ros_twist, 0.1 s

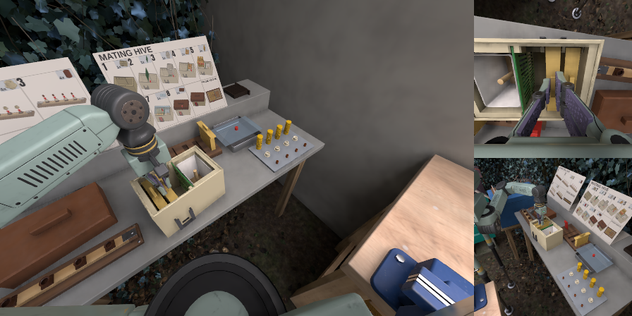R 558 107 139, 0 0 -100, -48 88 0, 7. Base. Camera 233 -21 548, 66 -18 -73, -26 -96 0

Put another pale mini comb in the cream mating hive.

twist: {linear: {x: 0.000, y: 0.000, z: 0.000}, angular: {x: 0.00, y: 0.00, z: 0.00}}
gripper: {position: 0.017}
cmd_vel: {linear: {x: 0.000, y: 0.000}, angular: {z: 0.00}}
